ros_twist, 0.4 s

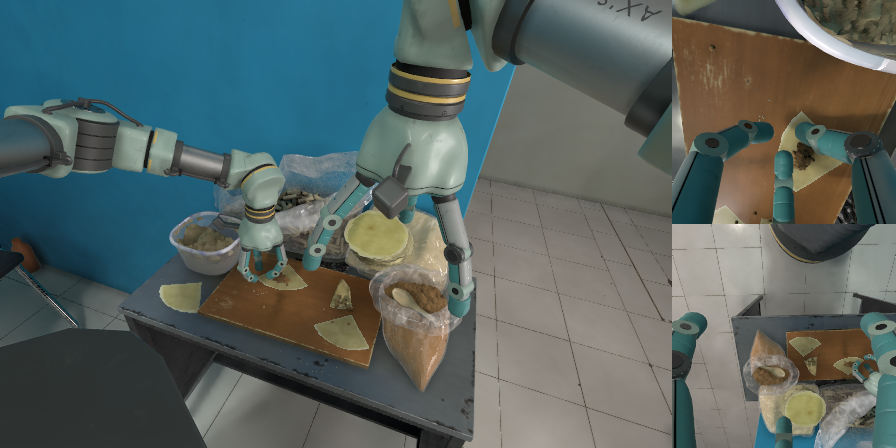R 449 52 383, 0 0 -100, 0 100 0, 142, tips 0 -82 147, 71 41 147, -71 41 147. L 493 420 50, -5 -1 -100, 31 95 -2, 24, tips 0 20 146, 17 -10 147, -17 -10 146. Camera 212 -116 616, 55 60 -58, 77 -64 7

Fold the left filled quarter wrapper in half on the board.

right_twist: {linear: {x: 0.000, y: 0.000, z: 0.000}, angular: {x: 0.00, y: 0.00, z: 0.00}}
right_gripper: {position: 0.142}
right_thumb: {thumb_x: 0.000, thumb_y: 0.000, thumb_z: 0.000}
right_index: {index_x: 0.000, index_y: 0.000, index_z: 0.000}
right_middle: {middle_x: 0.000, middle_y: 0.000, middle_z: 0.000}
left_twist: {linear: {x: -0.001, y: 0.000, z: -0.036}, angular: {x: 0.00, y: 0.00, z: 0.00}}
left_gripper: {position: 0.028}
left_thumb: {thumb_x: 0.000, thumb_y: 0.000, thumb_z: 0.000}
left_index: {index_x: 0.000, index_y: 0.000, index_z: 0.000}
left_middle: {middle_x: 0.000, middle_y: 0.000, middle_z: 0.000}
